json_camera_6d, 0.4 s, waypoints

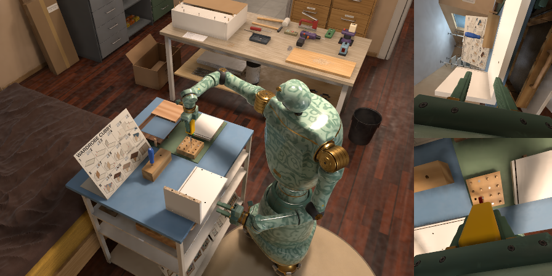R -94 -62 2029, 0 73 69, 47 -61 64, 42. L 61 345 1822, -88 -33 33, -2 74 67, 44. Base. Camera 1562, 0 -72 -69
{"right": {"position": [-0.094, -0.062, 2.029], "rotation": [-0.884, -0.324, 0.336, 0.467, -0.607, 0.643], "gripper": 0.042}, "left": {"position": [0.061, 0.345, 1.822], "rotation": [0.469, -0.590, 0.658, -0.019, 0.738, 0.675], "gripper": 0.044}, "base": [0.000, 0.000, 0.000]}

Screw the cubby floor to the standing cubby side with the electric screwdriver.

{"right": {"position": [-0.090, -0.089, 2.001], "rotation": [-0.884, -0.324, 0.337, 0.467, -0.607, 0.643], "gripper": 0.001}, "left": {"position": [0.061, 0.345, 1.822], "rotation": [0.469, -0.590, 0.658, -0.020, 0.737, 0.675], "gripper": 0.045}, "base": [0.000, 0.000, 0.000]}
